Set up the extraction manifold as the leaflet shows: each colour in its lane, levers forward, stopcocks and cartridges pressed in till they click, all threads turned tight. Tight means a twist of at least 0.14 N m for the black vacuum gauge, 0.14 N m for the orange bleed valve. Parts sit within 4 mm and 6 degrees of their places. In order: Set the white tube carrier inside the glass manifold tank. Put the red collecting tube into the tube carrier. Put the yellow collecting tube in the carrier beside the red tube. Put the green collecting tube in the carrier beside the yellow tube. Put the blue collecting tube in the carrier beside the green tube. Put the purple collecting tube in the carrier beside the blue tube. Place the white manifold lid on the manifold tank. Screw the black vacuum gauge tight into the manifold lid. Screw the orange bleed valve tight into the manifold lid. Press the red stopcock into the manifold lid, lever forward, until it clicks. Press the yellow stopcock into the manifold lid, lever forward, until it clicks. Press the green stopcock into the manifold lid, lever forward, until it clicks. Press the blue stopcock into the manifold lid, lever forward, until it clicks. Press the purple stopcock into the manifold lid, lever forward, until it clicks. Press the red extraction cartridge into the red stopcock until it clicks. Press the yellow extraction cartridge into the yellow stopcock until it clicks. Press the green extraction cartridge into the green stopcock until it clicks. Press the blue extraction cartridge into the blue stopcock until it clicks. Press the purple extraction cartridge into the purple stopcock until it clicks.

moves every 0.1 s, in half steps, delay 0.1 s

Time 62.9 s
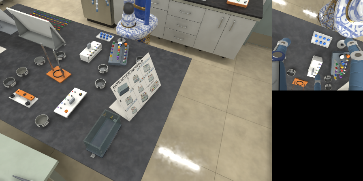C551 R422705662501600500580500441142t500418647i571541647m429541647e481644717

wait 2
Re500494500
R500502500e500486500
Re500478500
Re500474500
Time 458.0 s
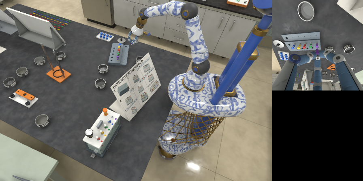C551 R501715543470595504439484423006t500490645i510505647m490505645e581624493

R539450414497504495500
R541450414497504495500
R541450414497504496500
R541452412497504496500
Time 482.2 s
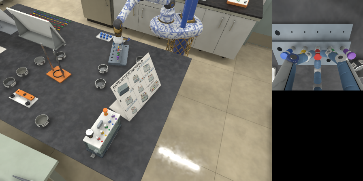C551 R470762576501600500444501417015t500485646i513507646m485508646e515666636

Rt500516492i480489487
Rm520489488
hold
Rt500515492
R500498500
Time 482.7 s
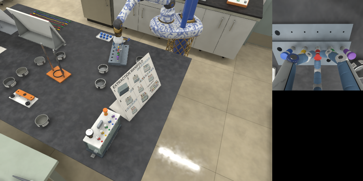C551 R470762576501600500444501417015t500486646i513507646m485508646e515666636

R498488500
R498476498
R500462500
R500450500
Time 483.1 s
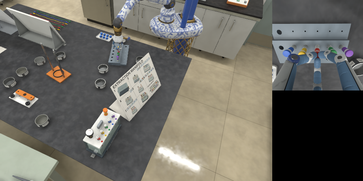C551 R470757576501600500444501417007t500490644i510505644m489506644e515664637

R500430500
R500414502
R500404502e513466514
R501402504500502500500e513470514
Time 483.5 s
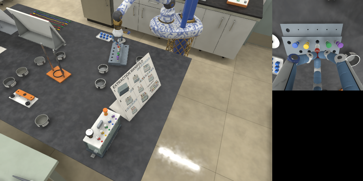C551 R470739576500600500444500417007t500490644i510505644m489506644e518656639

R499402506500504500500
R502402510500506500500
R502404512502508500500
R503408514502510500500
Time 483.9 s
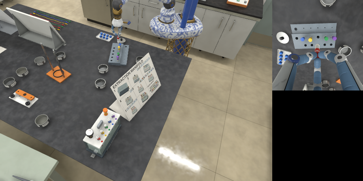C551 R470718578500600500441500419007t500490644i510505644m489506644e522650641

R502426512500508500500
R502448510500506498500
R501474504
hold
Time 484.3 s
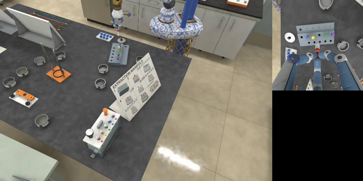C551 R470706580500600500437500422007t500490644i510505644m489506644e524647641

hold
hold
hold
B496501500
B489503500
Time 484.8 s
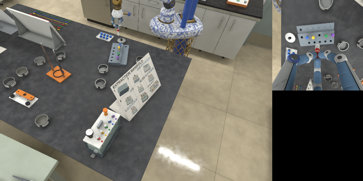C551 R470707580501600500437500422007t500490644i510505644m489506644e524648641

B481505499
B473506499
R500498502 B466508499
B460510499
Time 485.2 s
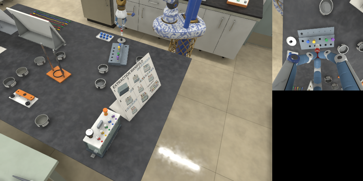C551 R481707580501600500437500422007t500490644i510505644m489506644e536648640

R502498500 B453511499
B448512498
B444513498
B441514498
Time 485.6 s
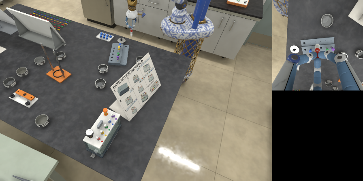C551 R503706579501600500437500422007t500490644i510505644m489506644e558647640

B439515498
B437516498
B437515498
B439514498
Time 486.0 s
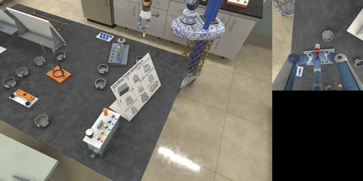C551 R530706578500600500436500423007t500490644i510505644m489506644e585647639

B442514498
B444514498
B448513499
B454511499
